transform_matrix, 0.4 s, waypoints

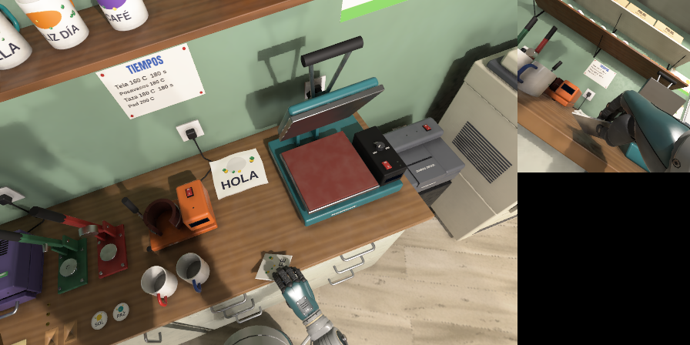R 264 -242 54, 84 19 -51, 50 12 86, 1, tips 16 39 123, 22 54 126, 4 55 124, -12 53 121, -28 52 109. Camera 79 -231 951, 52 -7 -85, -33 -94 -12
matrix: -0.226 0.498 0.837 0.264 0.974 0.117 0.193 -0.242 -0.002 0.859 -0.511 0.054; gripper: 0.001; thumb: 0.016 0.039 0.123; index: 0.022 0.054 0.126; middle: 0.004 0.055 0.124; ring: -0.012 0.053 0.121; little: -0.028 0.052 0.109

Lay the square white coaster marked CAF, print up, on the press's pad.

matrix: -0.122 0.514 0.849 0.290 0.993 0.061 0.105 -0.275 0.003 0.855 -0.518 0.130; gripper: 0.000; thumb: 0.016 0.047 0.121; index: 0.021 0.047 0.123; ring: -0.012 0.051 0.120; little: -0.028 0.053 0.109
